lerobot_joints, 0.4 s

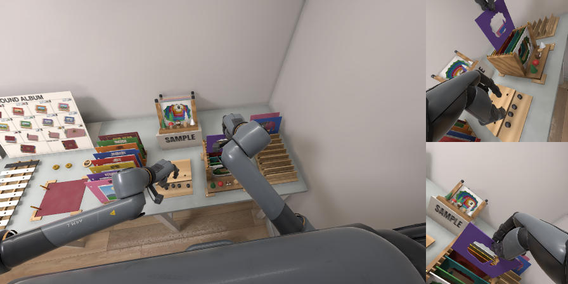R joints -4 14 -32 128 -16 -74 33, 496 -118 274, 22 1 -98, 98 3 22, 0, tips 17 41 122, 24 53 124, 6 53 124, -14 42 56. L joints 15 65 -66 126 8 -42 51, 406 122 138, 0 -1 -100, -82 57 0, 12, tips 17 -26 123, 25 -67 124, 6 -43 74, -13 -40 66. Torso joints 832. Base. Head -8 55. Camera 122 -10 776, 57 -8 -82, -14 -99 0
{"right_j1.pos": -4.3, "right_j2.pos": 14.1, "right_j3.pos": -32.4, "right_j4.pos": 127.9, "right_j5.pos": -16.5, "right_j6.pos": -74.2, "right_j7.pos": 33.2, "right_grip.pos": 0, "right_thumb_x.pos": 16.9, "right_thumb_y.pos": 41.2, "right_thumb_z.pos": 122.2, "right_index_x.pos": 24.1, "right_index_y.pos": 53.4, "right_index_z.pos": 124.0, "right_middle_x.pos": 5.6, "right_middle_y.pos": 52.5, "right_middle_z.pos": 124.0, "right_ring_x.pos": -13.5, "right_ring_y.pos": 42.3, "right_ring_z.pos": 56.4, "left_j1.pos": 15.1, "left_j2.pos": 64.9, "left_j3.pos": -66.4, "left_j4.pos": 126.3, "left_j5.pos": 8.4, "left_j6.pos": -42.0, "left_j7.pos": 51.0, "left_grip.pos": 13, "left_thumb_x.pos": 16.9, "left_thumb_y.pos": -26.1, "left_thumb_z.pos": 123.3, "left_index_x.pos": 25.3, "left_index_y.pos": -66.6, "left_index_z.pos": 124.3, "left_middle_x.pos": 5.6, "left_middle_y.pos": -43.4, "left_middle_z.pos": 74.5, "left_ring_x.pos": -13.1, "left_ring_y.pos": -40.2, "left_ring_z.pos": 66.3, "t1.pos": 832.1, "forward.pos": 0.0, "left.pos": 0.0, "turn_left.pos": 0.0, "pan.pos": -7.9, "tilt.pos": 55.0}

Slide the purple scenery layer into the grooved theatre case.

{"right_j1.pos": -4.1, "right_j2.pos": 15.7, "right_j3.pos": -32.7, "right_j4.pos": 127.1, "right_j5.pos": -15.3, "right_j6.pos": -73.0, "right_j7.pos": 32.9, "right_grip.pos": 0, "right_thumb_x.pos": 23.0, "right_thumb_y.pos": 74.9, "right_thumb_z.pos": 102.9, "right_index_x.pos": 23.1, "right_index_y.pos": 34.5, "right_index_z.pos": 114.6, "right_middle_x.pos": 5.6, "right_middle_y.pos": 35.2, "right_middle_z.pos": 113.0, "right_ring_x.pos": -13.4, "right_ring_y.pos": 42.3, "right_ring_z.pos": 56.4, "left_j1.pos": 15.1, "left_j2.pos": 64.9, "left_j3.pos": -66.4, "left_j4.pos": 126.3, "left_j5.pos": 8.5, "left_j6.pos": -42.1, "left_j7.pos": 51.0, "left_grip.pos": 13, "left_thumb_x.pos": 17.1, "left_thumb_y.pos": -26.2, "left_thumb_z.pos": 123.3, "left_index_x.pos": 25.3, "left_index_y.pos": -66.6, "left_index_z.pos": 124.3, "left_middle_x.pos": 5.6, "left_middle_y.pos": -43.4, "left_middle_z.pos": 74.6, "left_ring_x.pos": -13.3, "left_ring_y.pos": -40.0, "left_ring_z.pos": 65.6, "t1.pos": 832.0, "forward.pos": 0.0, "left.pos": 0.0, "turn_left.pos": 0.0, "pan.pos": -7.9, "tilt.pos": 55.0}
